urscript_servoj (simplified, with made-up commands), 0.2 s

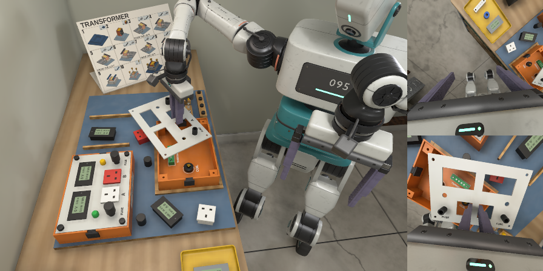R joints 60 114 -60 134 -81 85 51, 240 -441 119, -1 -2 -100, -48 -88 2, 18. L joints 119 13 -92 80 -62 99 -111, 440 21 294, 0 0 -100, 0 -100 0, 128. Torso joints 319. Base. Camera 846 -59 771, -63 -29 -72, -45 89 4
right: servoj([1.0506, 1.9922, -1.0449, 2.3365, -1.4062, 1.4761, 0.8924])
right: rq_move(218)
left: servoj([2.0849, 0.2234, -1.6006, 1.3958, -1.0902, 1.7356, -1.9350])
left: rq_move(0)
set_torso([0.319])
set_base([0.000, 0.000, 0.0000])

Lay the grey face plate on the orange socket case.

right: servoj([1.0244, 1.8817, -0.9577, 2.3682, -1.3972, 1.5266, 1.1991])
right: rq_move(239)
left: servoj([2.0846, 0.2249, -1.6004, 1.3979, -1.0899, 1.7351, -1.9340])
set_base([0.000, 0.000, 0.0001])
